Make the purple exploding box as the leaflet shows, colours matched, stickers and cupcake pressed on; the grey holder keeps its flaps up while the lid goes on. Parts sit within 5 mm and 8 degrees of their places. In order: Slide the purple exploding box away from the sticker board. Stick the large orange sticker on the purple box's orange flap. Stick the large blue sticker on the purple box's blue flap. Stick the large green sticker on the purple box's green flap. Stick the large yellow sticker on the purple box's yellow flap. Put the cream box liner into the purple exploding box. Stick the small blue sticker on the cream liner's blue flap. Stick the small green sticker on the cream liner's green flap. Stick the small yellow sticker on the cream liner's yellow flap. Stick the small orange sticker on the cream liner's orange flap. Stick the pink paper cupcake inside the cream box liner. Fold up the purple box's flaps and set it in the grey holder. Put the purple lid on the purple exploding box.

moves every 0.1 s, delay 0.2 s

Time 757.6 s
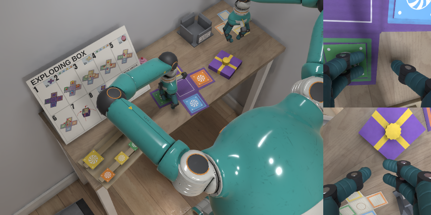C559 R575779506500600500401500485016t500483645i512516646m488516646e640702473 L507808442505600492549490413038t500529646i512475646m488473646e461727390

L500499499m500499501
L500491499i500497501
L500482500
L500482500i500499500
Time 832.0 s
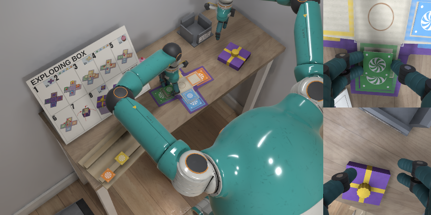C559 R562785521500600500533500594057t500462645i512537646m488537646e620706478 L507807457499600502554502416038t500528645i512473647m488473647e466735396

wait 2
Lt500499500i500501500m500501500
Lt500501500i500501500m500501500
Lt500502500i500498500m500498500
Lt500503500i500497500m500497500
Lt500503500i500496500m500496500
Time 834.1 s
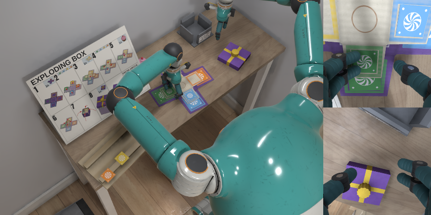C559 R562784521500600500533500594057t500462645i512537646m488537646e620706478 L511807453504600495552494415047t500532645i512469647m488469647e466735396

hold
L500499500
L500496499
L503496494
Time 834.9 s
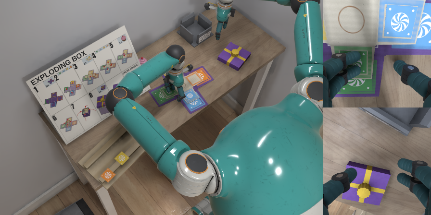C559 R562784521500600500533500594057t500462645i512537646m488537646e620706478 L513807450504600494552493415047t500532645i512469647m488469647e466735396

hold
L500499500
L500494500
L500486500
L500481499
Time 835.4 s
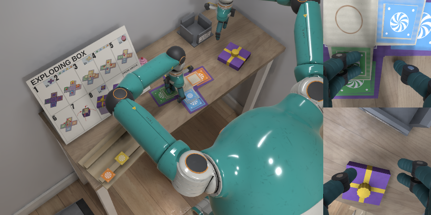C559 R562785521500600500533500594057t500462645i512537646m488537646e620706478 L513807450503600494552493415046t500532645i512469646m488469646e466736396

L501487500
hold
L500500500
hold
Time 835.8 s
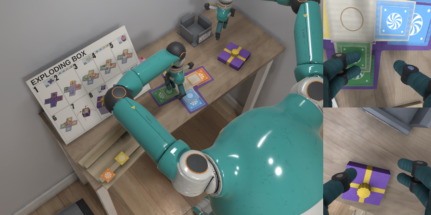C559 R562784521500600500533500594057t500462645i512537646m488537646e620706478 L513801450504600494552493415047t500532645i512469647m488469647e465733395

L498499497
L489492486501498500500
L479486472501495500500
L474490464501495501500
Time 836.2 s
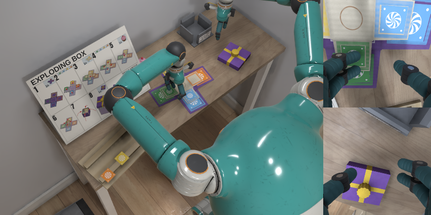C559 R562785521500600500533500594057t500462645i512537646m488537646e620706478 L512801449504600494552493415047t500532645i512469647m488469647e465733395

L472497461501495501500e473491463
L472500461500495500500e474492459
L472500461500495500500
L471501460500495501500
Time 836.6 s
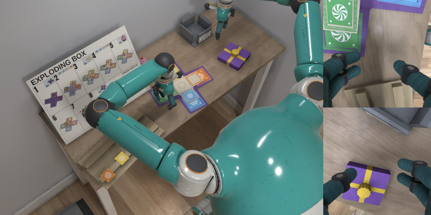C559 R562784521500600500533500594057t500462645i512537646m488537646e620706478 L501797433503600497559496419047t500532645i512469647m488469647e453728380

L471501460500495501500
L472500461500496500500
L472500461501496500500
L471500461501495501500
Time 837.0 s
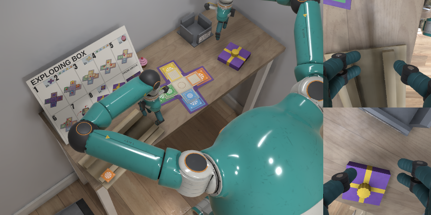C559 R562785521500600500533500594057t500462645i512537646m488537646e620706478 L488797415502600498565497424047t500532645i512469647m488469647e444726360

L471501460500495501500e498489448
L472501460500495501500e502487448
L472501461500495501500
L474502464500496500500
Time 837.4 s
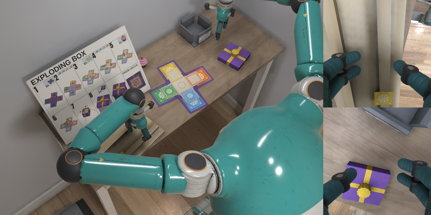C559 R561784521500600500533500594057t500462645i512537646m488537646e620706478 L476797397501600499570499429047t500532645i512469647m488469647e441723336

L477503468500497500500
L481507473500497501500
L486509480
L493506490500499500500
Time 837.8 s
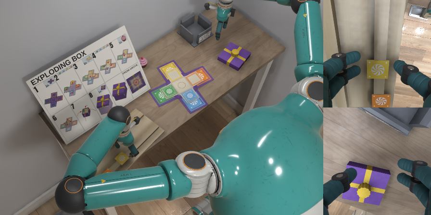C559 R562784521500600500533500594057t500462645i512537646m488537646e620706478 L465798382501600500574500433047t500532645i512469647m488469647e444718315

L497502497
hold
hold
L500506500
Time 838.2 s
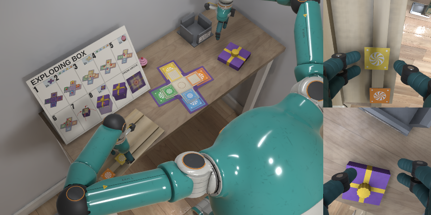C559 R562785521500600500533500594057t500462645i512537646m488537646e620706478 L462801378500600500575500434047t500532645i512469647m488469647e447717309

L500512501501500501500
L500512501
L500508500
L500504500
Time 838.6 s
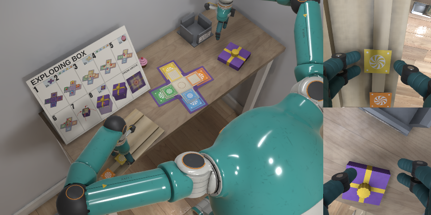C559 R562785521500600500533500594057t500462645i512537646m488537646e620706478 L462804378499600501575501434047t500532645i512469647m488469647e446718310

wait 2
L500500500t500496500i500504500m500504500
Lt500495500i500505500m500505500
Lt500498500i500501500m500501500
Lt500499500i500501500m500501500
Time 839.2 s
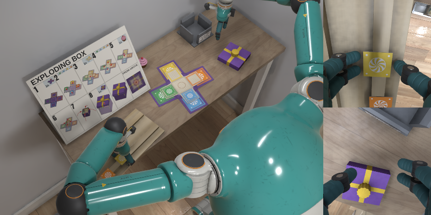C559 R562785521500600500533500594057t500462645i512537646m488537646e620706478 L462805378499600501575501434045t500532645i512469647m488469647e446718310

Lt500499500i500501500m500501500
L500499500
L500497500i500502500m500502500
L500494500t500499500i500501500m500501500
L500491500
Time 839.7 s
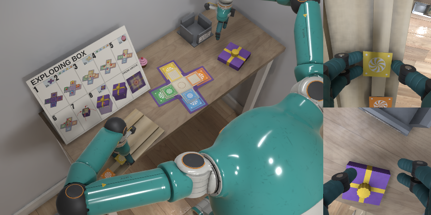C559 R562785521500600500533500594057t500462645i512537646m488537646e620706478 L462805378499600501575501434039t500528645i512472647m488472647e446718310

L500488500t500498500
L500488500
L500492500i500501500
Lm500501500
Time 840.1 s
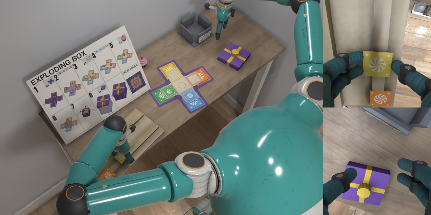C559 R562785521500600500533500594057t500462645i512537646m488537646e620706478 L462801378499600501575501434039t500528646i512473647m488473647e446717309

L500500500
hold
L502500503
L509499519500503500500
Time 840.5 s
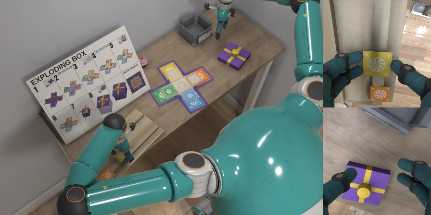C559 R562785521500600500533500594057t500462645i512537646m488537646e620706478 L462799378499600501575501434038t500528646i512473647m488473647e447716308

L517498536500505501500
L522499545500505501500e486513553
L524499547500504500500e491509558
L524499546500503500500
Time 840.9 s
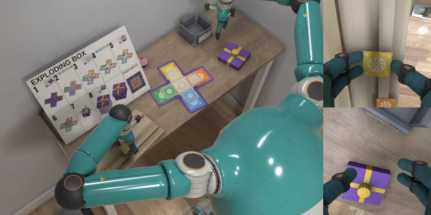C559 R562784521500600500533500594057t500462645i512537646m488537646e620706478 L467799389499600501572502431038t500528646i512473647m488473647e443720318

L524499546500503500500
L523500546501504500500
L523500546501504500500
L524500546500503500500
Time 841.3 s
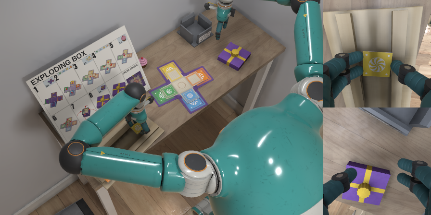C559 R562784521500600500533500594057t500462645i512537646m488537646e620706478 L477799410499600501568501427038t500528646i512473647m488473647e441724343

L524499547501503500500
L524499546501504500500e519503546
L524500546501504500500
L524499546501504500500
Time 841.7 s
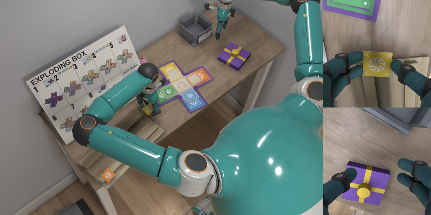C559 R562785521500600500533500594057t500462645i512537646m488537646e620706478 L488799430499600501564501423038t500528646i512473647m488473647e446729366

L524500546500504500500
L523499546500504501500
L524500546501503500500
L524500545501503500500
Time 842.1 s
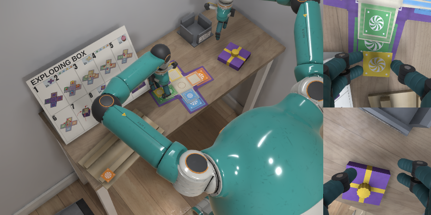C559 R562785521500600500533500594057t500462645i512537646m488537646e620706478 L498799451499600501559501420038t500528646i512473647m488473647e457730386

L523501543501504500500
L518505536501503500500
L514510528501502500500
L510513520
